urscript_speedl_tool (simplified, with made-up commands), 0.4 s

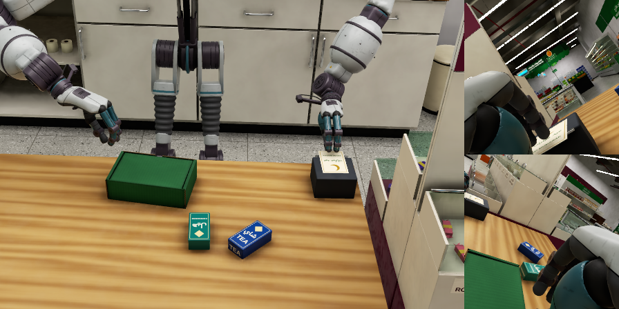R -325 966 1447, 33 93 -14, 80 -35 -48, 20, tips 21 38 153, 30 78 155, 6 78 154. L 329 1067 1566, 2 71 -70, -1 70 71, 26, tips 21 -35 153, 30 -81 154, 6 -82 154. Base. Camera 1152, 1 58 82, 100 -2 0

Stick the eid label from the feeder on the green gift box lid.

right: speedl(in_tool([0.000, 0.000, 0.000, 0.00, 0.00, 0.00]), a=5)
right: rq_move(213)
right: set_thumb([0.000, 0.000, 0.000])
right: set_index([0.000, 0.000, 0.000])
right: set_middle([0.000, 0.000, 0.000])
left: speedl(in_tool([0.001, -0.010, 0.003, 0.01, 0.01, 0.00]), a=5)
left: rq_move(225)
left: set_thumb([0.000, -0.016, 0.000])
left: set_index([0.000, 0.019, 0.000])
left: set_middle([0.000, 0.019, 0.000])
set_base([0.000, 0.000, 0.000])
